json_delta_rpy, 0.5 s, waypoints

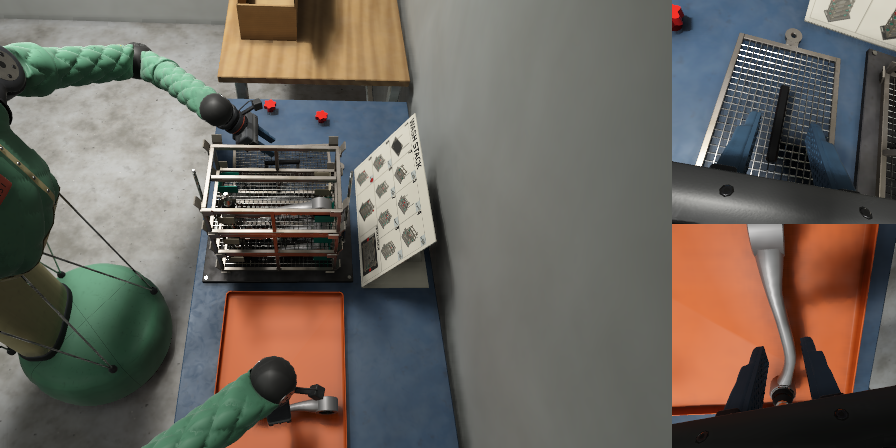R 733 -469 105, 0 0 -100, 11 -99 0, 33. L 722 277 120, 67 1 -75, 2 -100 0, 45. Base. Camera 784 -694 1221, 9 53 -85, 100 -8 5

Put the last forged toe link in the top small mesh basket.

{"right": {"position": {"x": -1.4, "y": 0.9, "z": -71.2}, "rotation": {"roll": 0.0, "pitch": -0.2, "yaw": 0.1}}, "left": {"position": {"x": 0.0, "y": 0.0, "z": -0.3}}}
